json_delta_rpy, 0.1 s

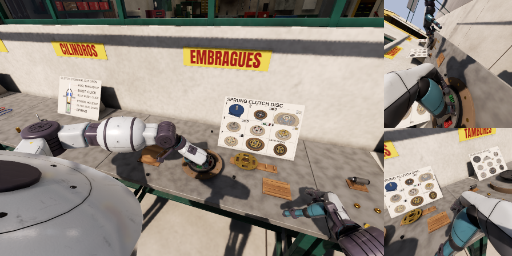R 549 -452 126, 47 52 -71, 74 -67 0, 84, tips 21 -13 152, 22 129 153, 9 54 93. L 697 -58 72, 42 -5 -91, 11 99 0, 15, tips 22 -33 153, 23 -83 155, 8 -55 92. Base. Camera 113 -175 704, 80 20 -57, 23 -97 -2

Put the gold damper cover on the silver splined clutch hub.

{"right": {"position": {"x": 8.3, "y": 5.0, "z": -0.2}, "rotation": {"roll": -1.0, "pitch": 0.3, "yaw": 1.0}, "grip": 0.60, "thumb": {"thumb_x": -0.1, "thumb_y": 2.9, "thumb_z": -0.1}, "index": {"index_x": 0.0, "index_y": -3.0, "index_z": 0.0}}, "left": {"position": {"x": 0.2, "y": 0.9, "z": 10.0}, "rotation": {"roll": -0.5, "pitch": 0.1, "yaw": 0.5}}}
